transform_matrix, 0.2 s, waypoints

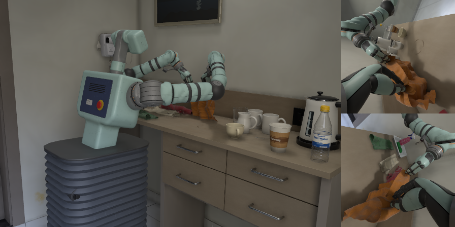R 651 -99 1040, 40 -1 -92, 4 100 0, 0, tips 14 35 105, 19 46 105, 3 42 106. L 649 58 1039, 39 0 -92, 0 100 0, 0, tips 15 -39 105, 17 -49 105, 3 -39 106. Base. Camera -782 -1291 1259, 68 71 -20, 73 -69 2
right matrix: -0.918 0.035 0.396 0.651 0.033 0.999 -0.013 -0.099 -0.396 0.001 -0.918 1.040; gripper: 0.000; thumb: 0.014 0.035 0.105; index: 0.019 0.046 0.105; middle: 0.003 0.042 0.106
left matrix: -0.920 -0.003 0.393 0.649 -0.003 1.000 0.001 0.058 -0.393 0.000 -0.920 1.039; gripper: 0.000; thumb: 0.015 -0.039 0.105; index: 0.017 -0.049 0.105; middle: 0.003 -0.039 0.106
base: 0.000 0.000 0.000

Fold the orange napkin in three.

right matrix: -0.924 0.034 0.380 0.639 0.031 0.999 -0.014 -0.108 -0.380 -0.001 -0.925 1.034; thumb: 0.015 0.050 0.099; index: 0.017 0.036 0.101; middle: 0.004 0.037 0.103
left matrix: -0.926 -0.003 0.377 0.637 -0.003 1.000 0.000 0.050 -0.377 -0.001 -0.926 1.032; thumb: 0.014 -0.053 0.099; index: 0.017 -0.042 0.103; middle: 0.004 -0.033 0.103
